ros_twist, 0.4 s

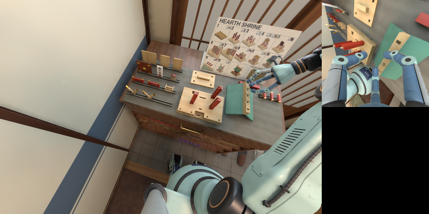R 513 -120 138, -22 62 -75, -20 -79 -59, 44, tips 0 -30 146, 26 15 146, -26 15 146. Base. Camera 30 228 641, 40 12 -91, 30 -95 0

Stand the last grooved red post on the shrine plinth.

twist: {linear: {x: 0.072, y: -0.062, z: -0.023}, angular: {x: -0.57, y: 0.45, z: -0.83}}
gripper: {position: 0.044}
thumb: {thumb_x: 0.000, thumb_y: 0.000, thumb_z: 0.000}
index: {index_x: 0.000, index_y: 0.000, index_z: 0.000}
middle: {middle_x: 0.000, middle_y: 0.000, middle_z: 0.000}
cmd_vel: {linear: {x: 0.000, y: 0.000}, angular: {z: 0.000}}
